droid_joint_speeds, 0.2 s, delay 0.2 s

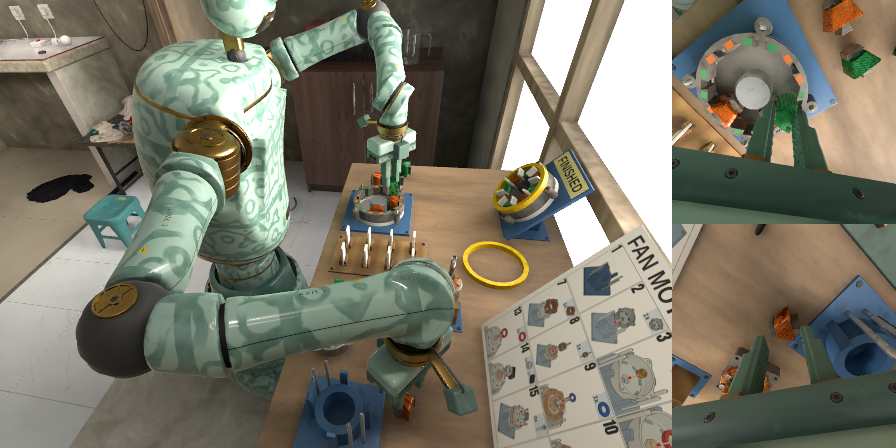R joints 89 91 -79 106 -123 104 29, 413 -509 73, 1 0 -100, -73 -68 -1, 34. L joints 123 13 -111 108 128 -82 57, 432 13 90, 0 0 -100, 82 57 0, 18. Torso joints 222. Base. Camera 357 -752 593, -7 76 -64, 100 4 -7

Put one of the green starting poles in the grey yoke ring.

[0.00, -0.01, 0.00, -0.01, 0.00, 0.00, 0.00, 0.69, -0.01, 0.00, 0.00, 0.00, 0.00, 0.00, 0.00, 1.00, 0.000, 0.000, 0.000, 0.00]
